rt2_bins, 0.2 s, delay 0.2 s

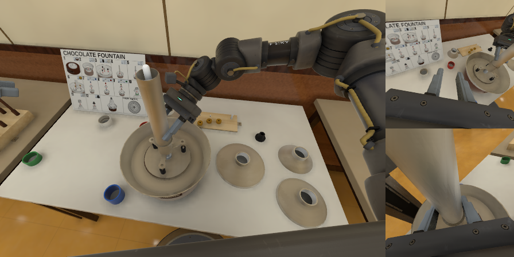R 423 58 263, -52 67 -53, 79 61 0, 46. L 490 409 389, 54 -61 -57, -75 -66 0, 28. Base. Camera 126 -7 640, 62 -6 -78, -9 -100 0

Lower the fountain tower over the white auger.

0 129 128 127 127 128 121 169 128 128 128 128 128 128 190 128 128 128
